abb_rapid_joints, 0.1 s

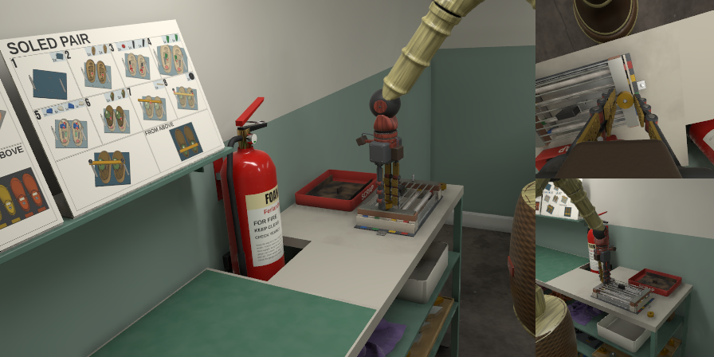R joints 16 7 40 98 0 34 -166, 507 -140 85, 0 0 -100, 51 86 0, 36. Torso joints 207. Base. Camera 462 1263 645, 25 -91 -32, -97 -23 -9
MoveAbsJ [16.4,7.2,40.2,97.6,0.0,34.4,-165.9], vmax, fine, tool0;
g_MoveTo 36.3;
Set_torso [206.5];
Set_base [0.0,0.0,0.0];

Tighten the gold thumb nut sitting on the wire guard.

MoveAbsJ [16.4,7.2,40.3,97.6,-0.2,34.4,-165.9], vmax, fine, tool0;
g_MoveTo 23.3;
Set_base [0.2,0.2,0.0];
